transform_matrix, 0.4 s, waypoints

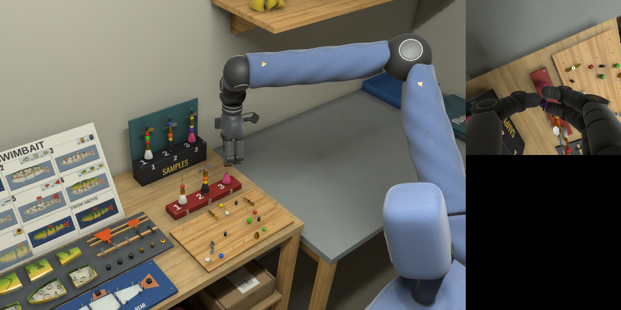R 798 -77 1004, 0 0 -100, -93 38 0, 2, tips 0 -15 159, 15 6 159, -15 14 161. Base. Camera -211 671 1937, 65 -49 -59, -57 -82 5
matrix: -0.378 -0.926 -0.004 0.798 -0.926 0.378 -0.004 -0.077 0.005 0.002 -1.000 1.004; gripper: 0.002; thumb: 0.000 -0.015 0.159; index: 0.015 0.006 0.159; middle: -0.015 0.014 0.161
base: 0.000 0.000 0.000

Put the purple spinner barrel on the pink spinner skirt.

matrix: -0.378 -0.926 -0.003 0.798 -0.926 0.378 -0.002 -0.077 0.002 0.002 -1.000 0.957; gripper: 0.000; thumb: 0.000 -0.011 0.157; middle: -0.015 0.007 0.158
